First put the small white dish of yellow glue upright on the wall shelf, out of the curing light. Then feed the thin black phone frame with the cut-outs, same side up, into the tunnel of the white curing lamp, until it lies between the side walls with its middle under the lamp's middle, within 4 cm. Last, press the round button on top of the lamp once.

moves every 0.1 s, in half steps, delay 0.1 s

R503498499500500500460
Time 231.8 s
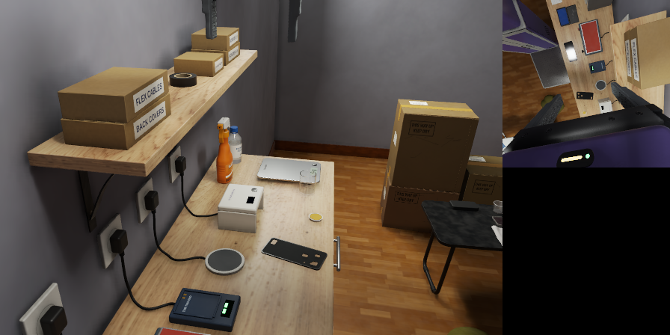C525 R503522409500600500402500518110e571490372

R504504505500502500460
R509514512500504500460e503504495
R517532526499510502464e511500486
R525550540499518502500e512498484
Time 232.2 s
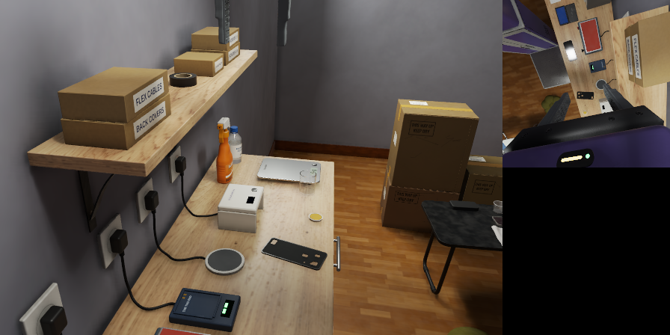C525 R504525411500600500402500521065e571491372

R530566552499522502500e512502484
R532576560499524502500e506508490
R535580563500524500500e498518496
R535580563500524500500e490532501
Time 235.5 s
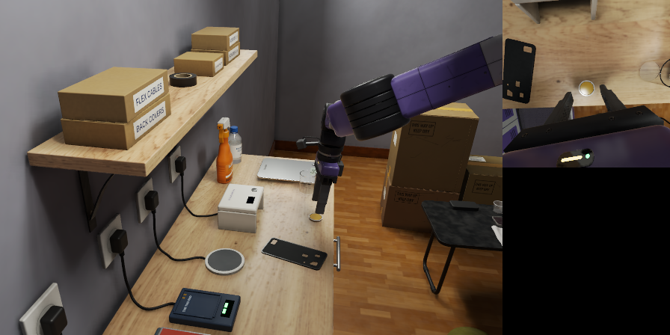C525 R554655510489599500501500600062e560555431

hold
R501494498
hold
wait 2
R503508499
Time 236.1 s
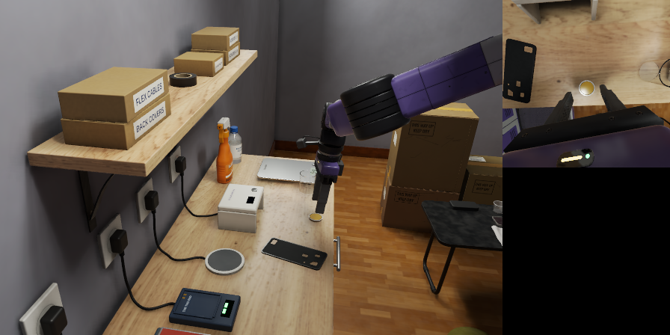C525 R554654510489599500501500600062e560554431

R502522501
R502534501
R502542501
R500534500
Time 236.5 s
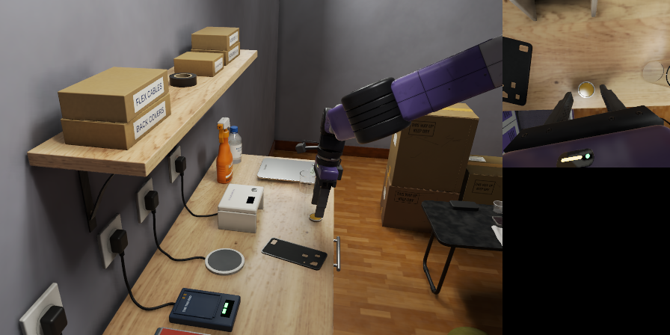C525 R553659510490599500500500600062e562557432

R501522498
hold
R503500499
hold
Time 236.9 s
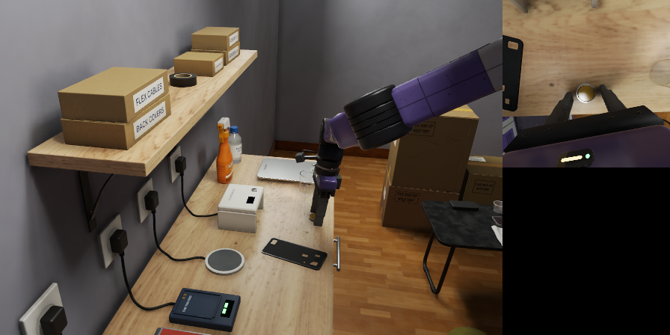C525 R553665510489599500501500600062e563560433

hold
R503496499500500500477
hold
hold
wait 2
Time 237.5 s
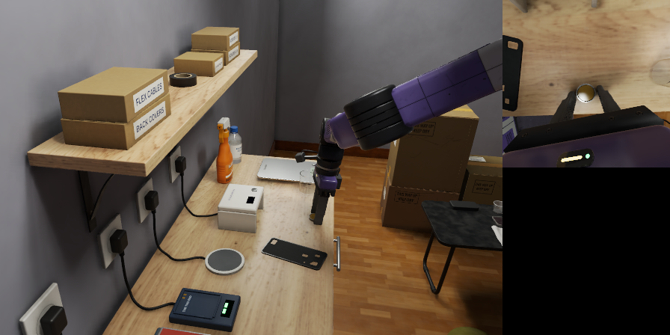C525 R553665510489599500501500600041e563560433

hold
R500496500
R500486500
R499470497
R494446490
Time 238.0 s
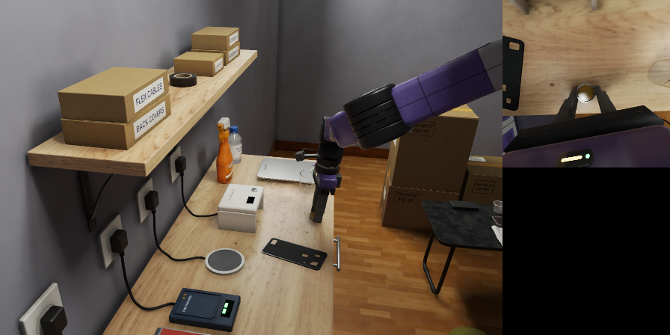C525 R553663510489599500501500600041e563560433

R485426482e476452470
R473416470
R465414461
R461412456
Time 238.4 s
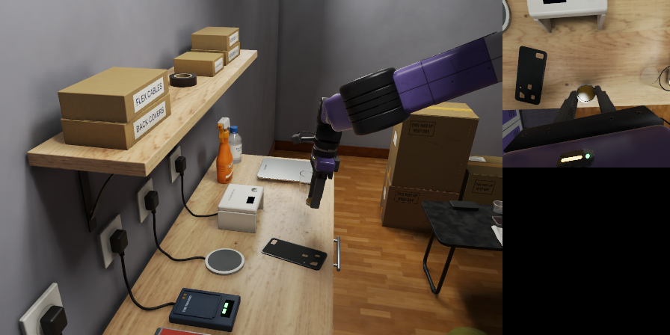C525 R549647505489599500501500600041e559551427

R461412456
R461412456
R461412456
R460412458
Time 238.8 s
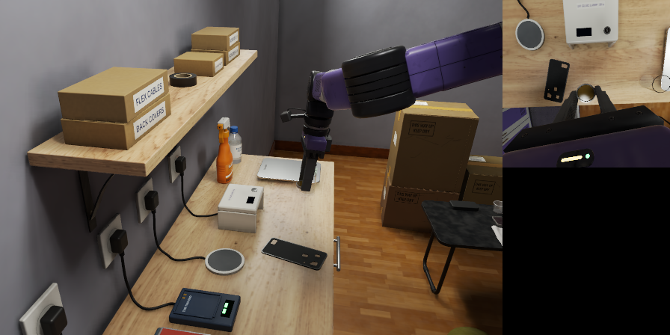C525 R540628495489599500501500600041e555539415

R461412456e496440456
R461412456e497438461
R461412456
R463412457
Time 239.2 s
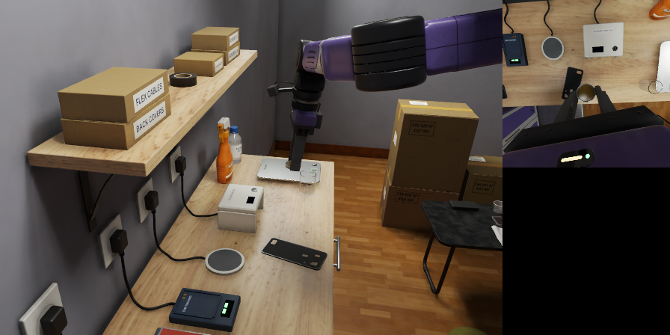C525 R530609486489599500501500600041e554526405

R461412456
R460412458
R461412456
R461412456e510446476
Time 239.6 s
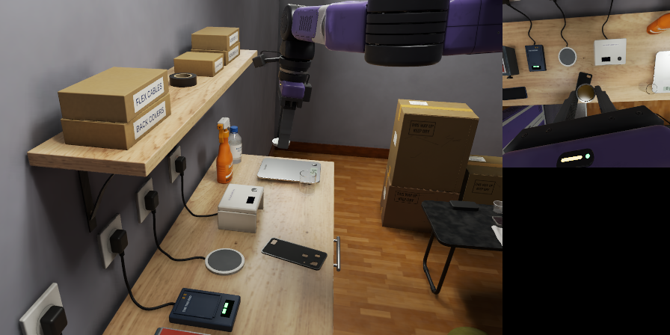C525 R521589476489599500501500600041e556516397

R461412456e510446478
R458412457e509452485
R455416457e509456489
R449422456
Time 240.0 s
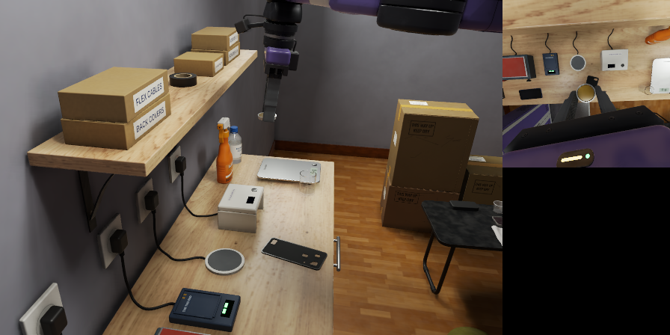C525 R512570467490599500501500600041e558504391

R443424455500500500500
R436432455
R429444456
R427458462e493480528
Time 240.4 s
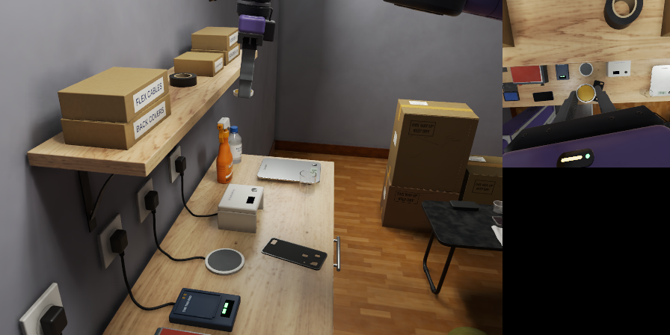C525 R498555457490600500501500600041e559498391

R431472468e492484533
R448486478
R469494486
R487496495
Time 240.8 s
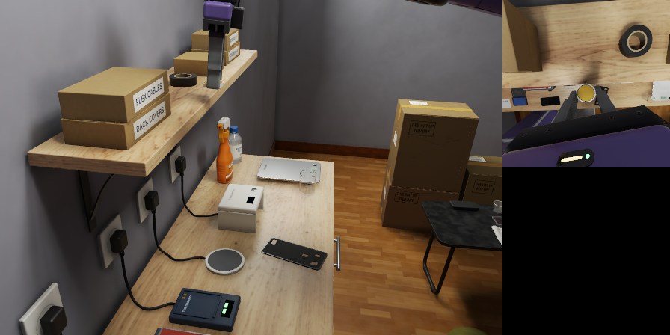C525 R485550451490600500501500600041e558495397

hold
hold
hold
hold
hold
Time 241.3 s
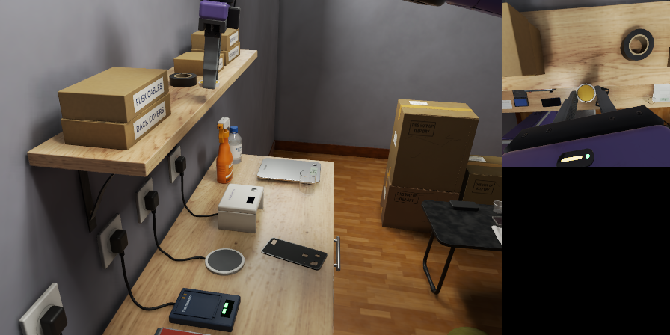C525 R483550450490599500501500600041e557495398

hold
R504498500
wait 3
R492498502
R479502504
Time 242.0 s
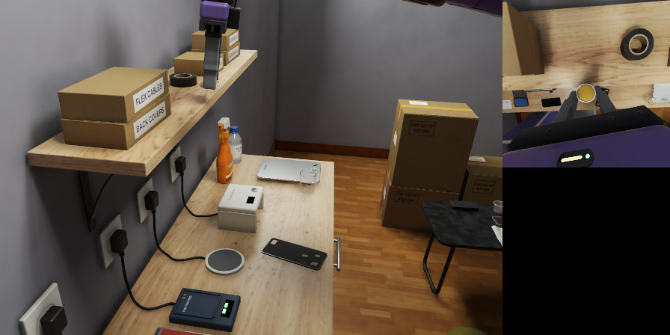C525 R484550450490599500501500600041e557495398

R461506507
R449510507
R459520506
R477528503
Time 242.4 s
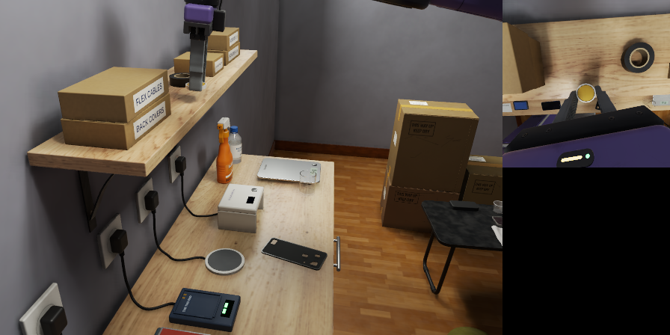C525 R475552452490600500501500600041e554497408

R490524501
R498516499
hold
hold
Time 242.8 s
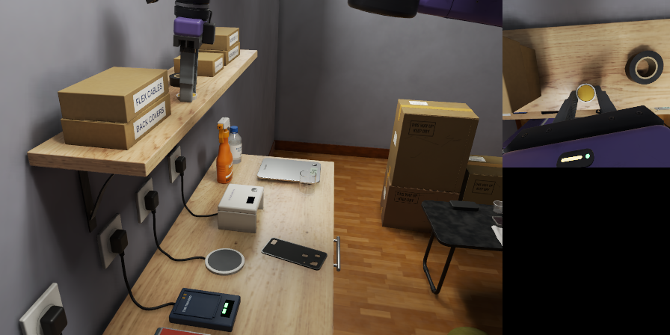C525 R472557452490599500501500600041e553501412

R503500499500500500540
R503500499500500500540
R503500499500500500540
R503500499500500500540
R503500502500500500536
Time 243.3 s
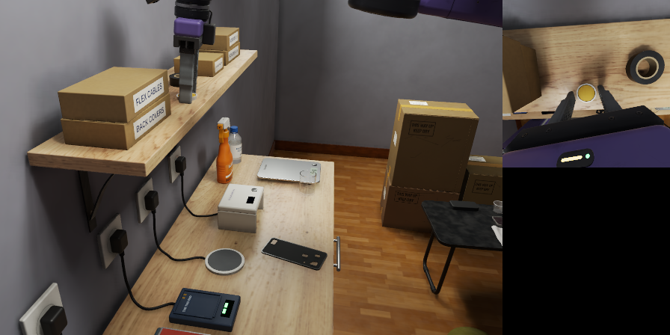C525 R472557452490599500501500600064e553501412

hold
hold
hold
R503494499
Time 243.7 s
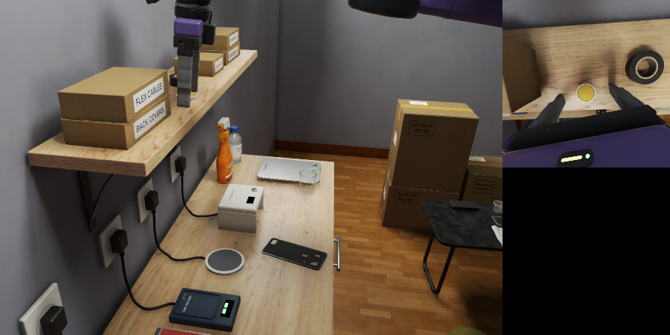C525 R472557452490599500501500600100e553501412

R504482498
R515468497500502500500e504480489
R536466498e509476466
R560478496500504500500e512482440
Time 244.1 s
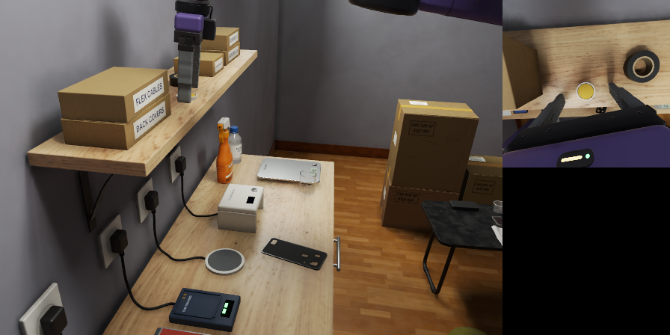C525 R473554452490599500501500600100e554499411

R585494497499508497500e521494422
R600512496499510497500e523504418
R602528500499510497500e523512425
R597544501500510496500e519520440
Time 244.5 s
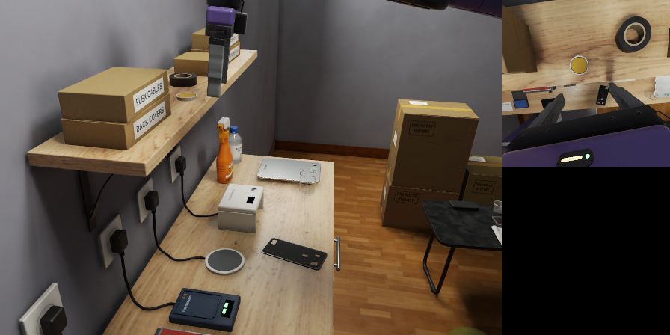C525 R490553452490600500507501600100e558497394

R589560504500512496500e519526448
R578574506500510496500
R567582509500510496500
R554590511500510496500e502552485
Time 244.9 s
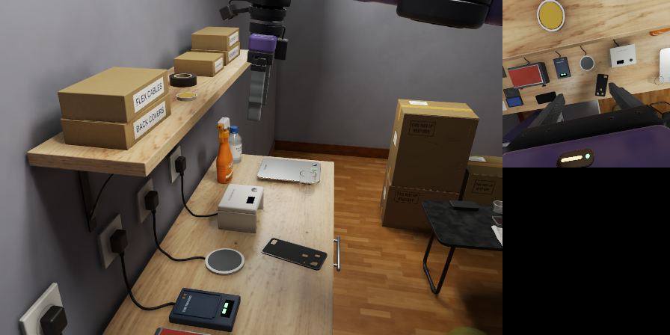C525 R509566453492600500515501599100e562502383

R544596512500510496500e502552489
R540598512499510497500e499552495
R535598511501512498500e501556498
R535598511501512498500e501558503
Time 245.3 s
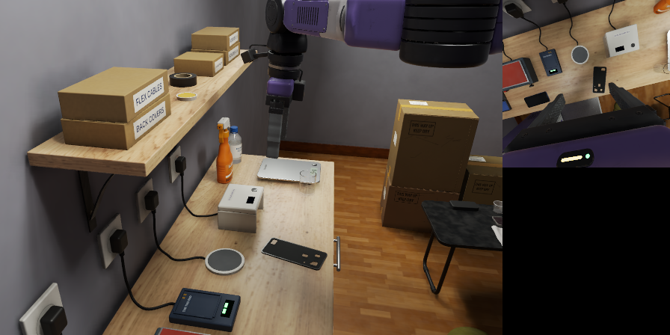C525 R519588456495600500522501597100e563514380

R535594511499510497500
R535596511499510497500
R535600511501510498500
R536596510500510500500
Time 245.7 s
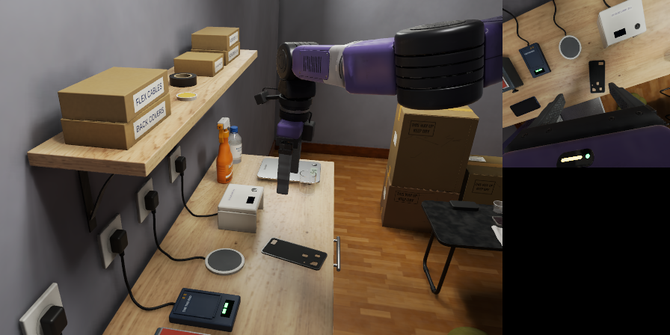C525 R526611458497600500530501595100e563527382

R539596509498510499500e506552513
R542596508499510497500e507552516
R545594506501510498500e511550509
R546588504501510498500e514550508
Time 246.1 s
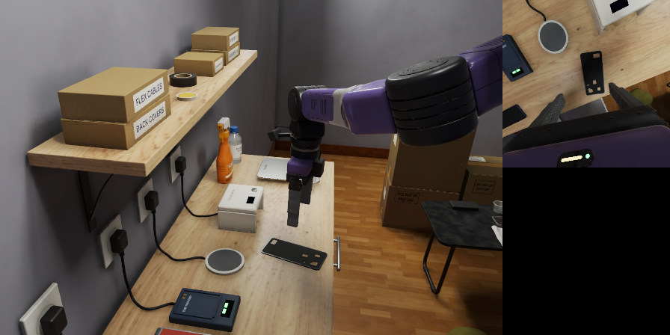C525 R534633460499600500538501593100e565539384

R543580502498510499500
R537564501500508500500
R528540500500504500500
R514518499500502500500
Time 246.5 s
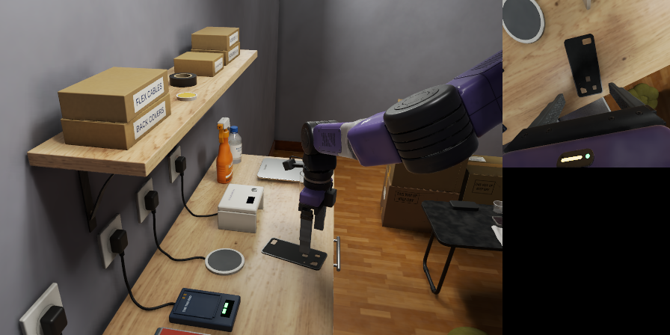C525 R543651461500600500544500590100e567550386

R507504500
R503498499
hold
hold
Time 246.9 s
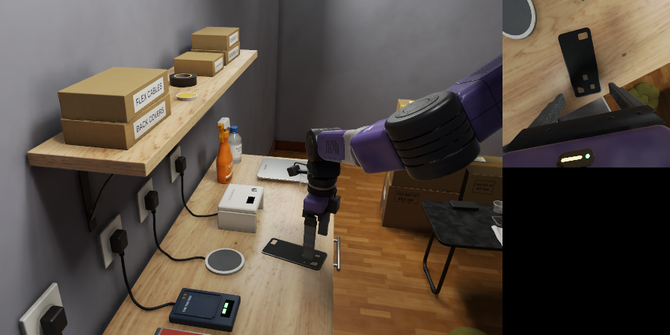C525 R545654461500600500545500589100e568551387

hold
R501506498
R503516499
R503530502
R501540503
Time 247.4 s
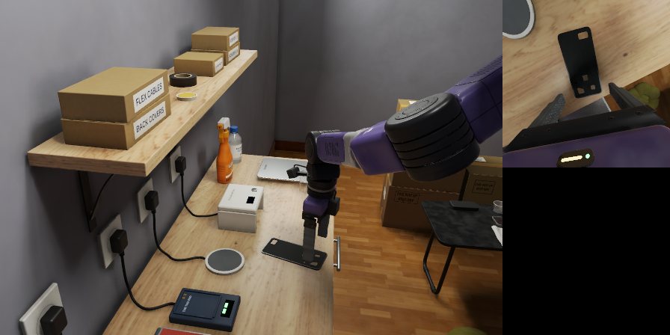C525 R545656461500600500545500589100e568552387

R502538501
R502526501
R502518501
R503512499
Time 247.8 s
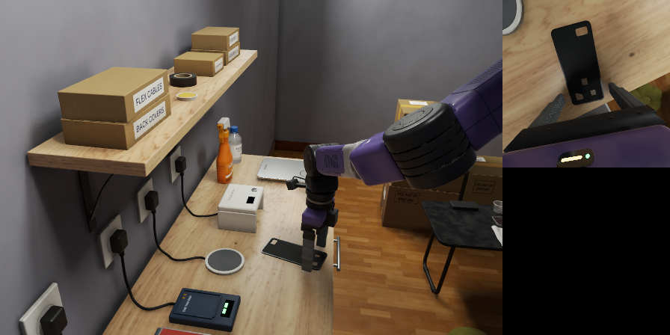C525 R545664462500600500545500589100e569557390

R501504498
hold
hold
R501500498500500500472
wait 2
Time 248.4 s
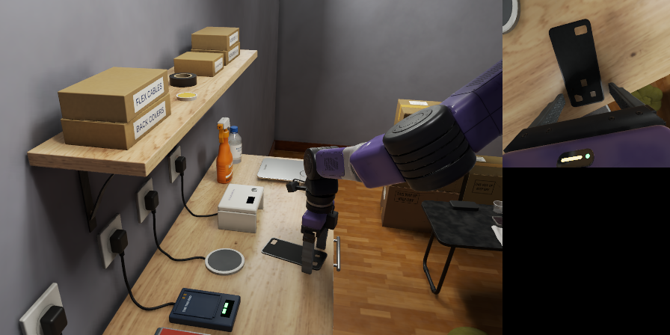C525 R545665462500600500545500589100e570558390

hold
hold
R503498499
R502490501500500500496
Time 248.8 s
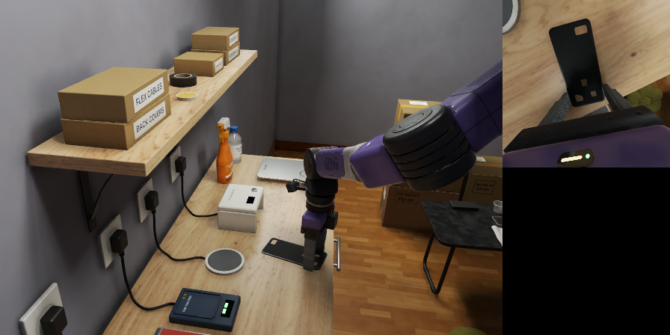C525 R545665462500600500545500589075e570558390

R502480508
R504480525500494500500
R509486545500490500500
R510492569500486500500
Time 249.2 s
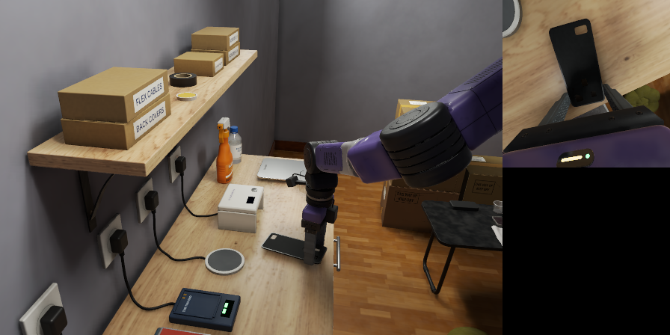C525 R546663466500600500543500590075e569557392

R511494583500482500500
R513496591500480500500
R513498591501480503500
R513498584501480503500
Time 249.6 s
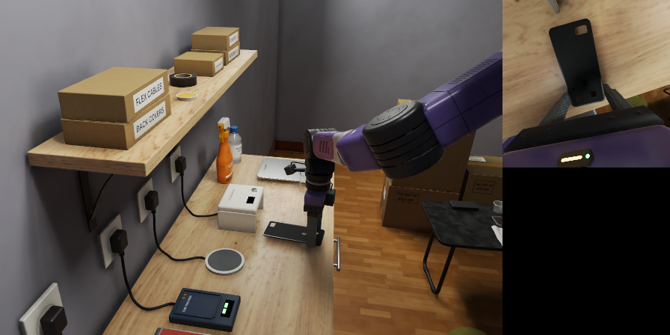C525 R548662485501600500530500595075e566561406

R509496571500484500500
R508496549500490500500
R506498529502494501500
hold
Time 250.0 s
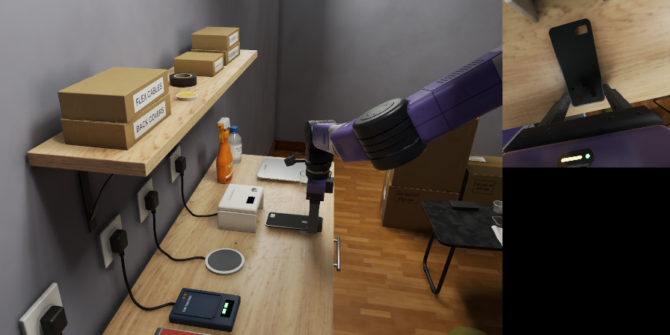C525 R549662498500600499520501598075e565563420

R501496503
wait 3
R503498499
R497498501
R487498502
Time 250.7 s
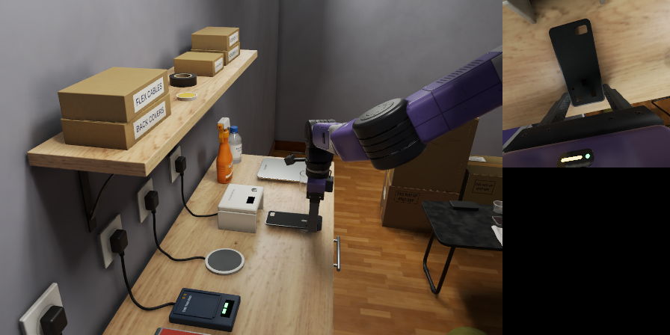C525 R549662499500600500519500598075e565564421

R472500504
R451504508
R435504512
R425506514
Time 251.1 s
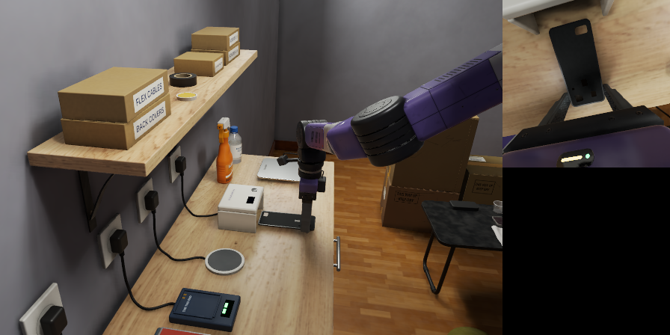C525 R543663501500600500519500598075e565563425

R427506513
R435504512
R448502509
R464502506
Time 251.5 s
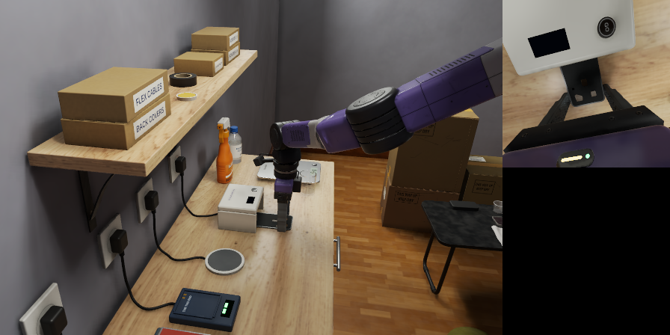C525 R527665504501600500519500598075e565562436

R476500505
R483500501
R487500502
hold
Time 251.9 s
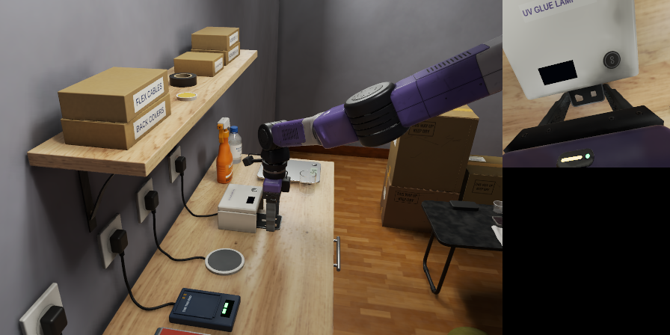C525 R520665505500600500519500598075e565561442

hold
hold
R501500498500498500515
hold
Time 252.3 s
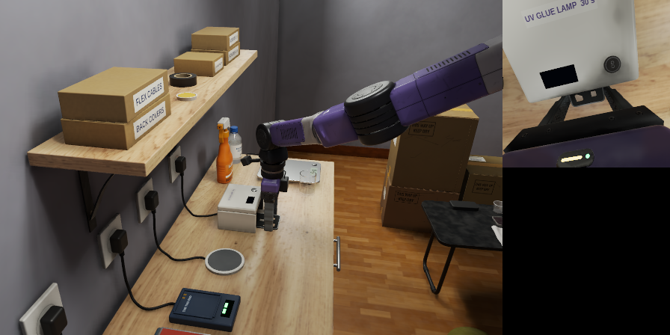C525 R519665505500600500519500598075e566561443

hold
hold
hold
hold
R504492498
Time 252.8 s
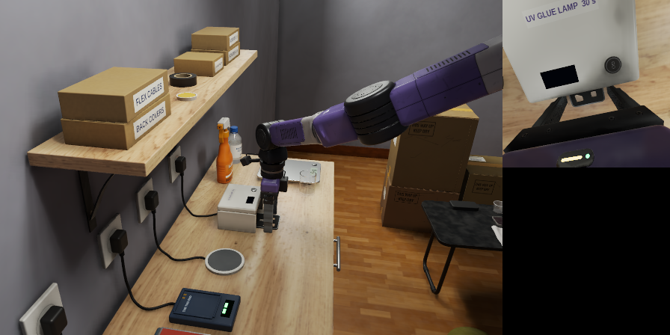C525 R519665505500600500518500598090e566561443

R504480498
R501456498501500503500e480476474
R500430500501500505500
R494410506500500507500
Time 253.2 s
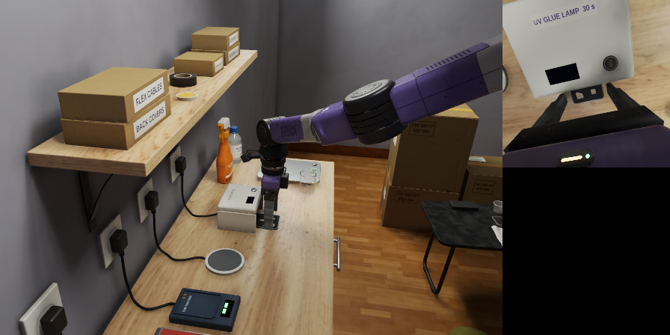C525 R519661505499600500518500598090e563559440

R488404516500500507500
R479418532502500508500
R469446549502500508500
R469470552
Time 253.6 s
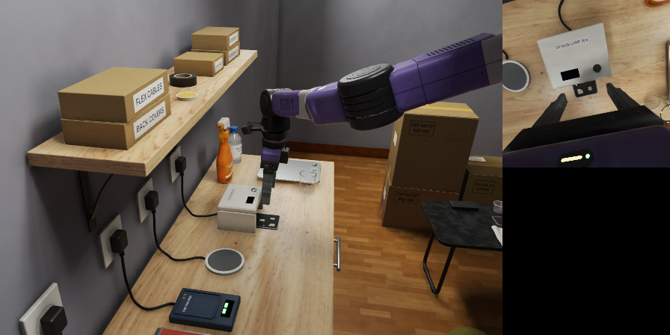C525 R516642509493600501518500598090e559550435

R478486538501500503500
R486494520
R496498507501500503500
hold
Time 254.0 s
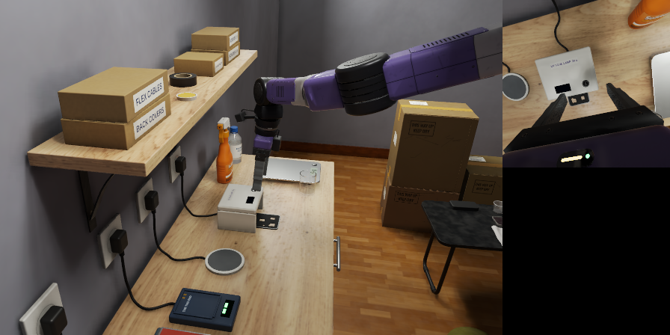C525 R510638517491600502518500598090e559547446

R501498498
hold
R500500500500500500460
R495502501500500500460
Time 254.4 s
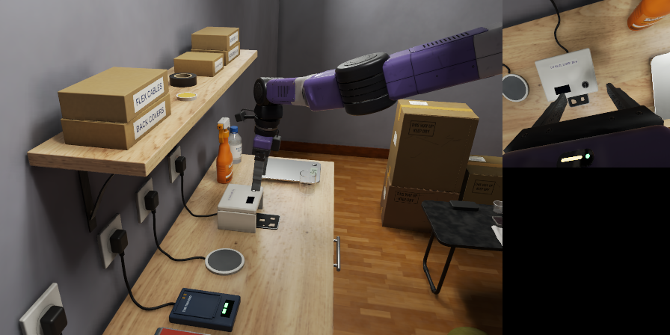C525 R510639518490599502518500598090e560547446

R489506503500500500460
R486508501500500500460
R487508502500500500460
R487508502500500500460
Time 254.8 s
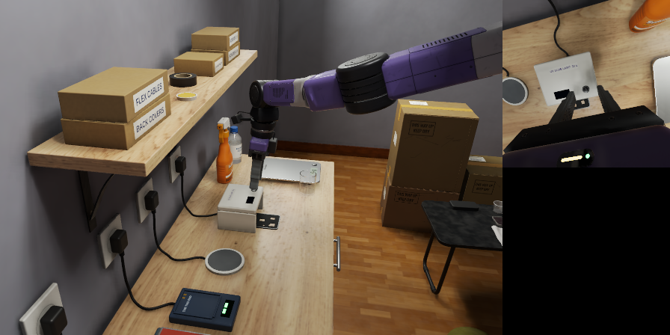C525 R507641518490600502518500598050e561548449

R490510501501500503460
R493514500501500503477
R495516501500500500500
R499516502
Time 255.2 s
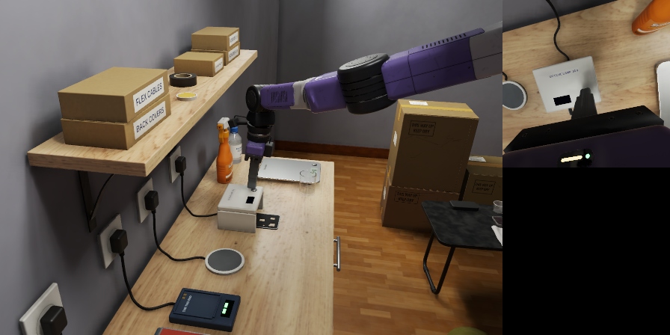C525 R505644519490599502518500598000e562549453

R501512498
hold
R501500498
R501486498
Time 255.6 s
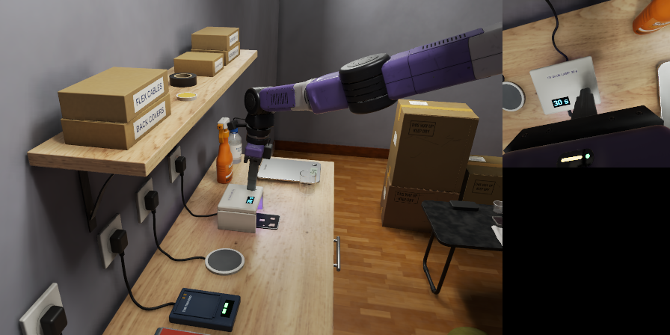C525 R505645519490600502518500598000e564550456

R501472498
R501466498e487480483
R501472498
R501484498
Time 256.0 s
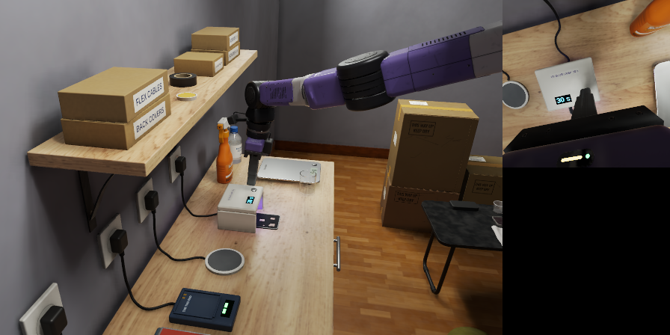C525 R504640519490599502518500598000e562548453

hold
hold
hold
hold
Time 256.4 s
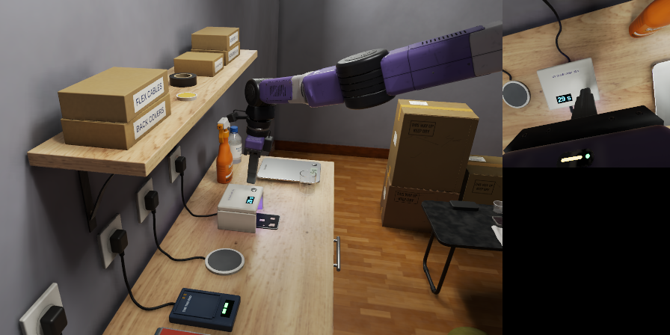C525 R505639519490599502518500598000e561547452

R511494497500500500540
R521488496500500500540
R537480492500500500540
R555474489500500500540
